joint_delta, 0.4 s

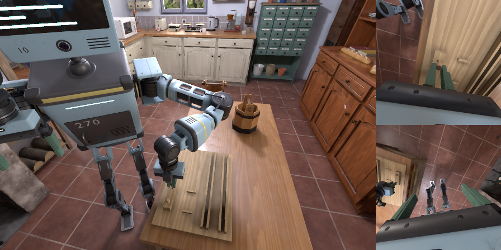R joints 127 27 -67 103 -70 115 -98, 417 -113 1184, 0 0 -100, 0 -100 0, 110. L joints 97 54 -87 123 -104 86 40, 405 230 876, 0 0 -100, 48 88 0, 12. Torso joints 435. Base. Camera 836 159 1510, -75 26 -61, 34 94 -2

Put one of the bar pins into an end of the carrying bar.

R500500500501500500501500 L543633554570583544431488
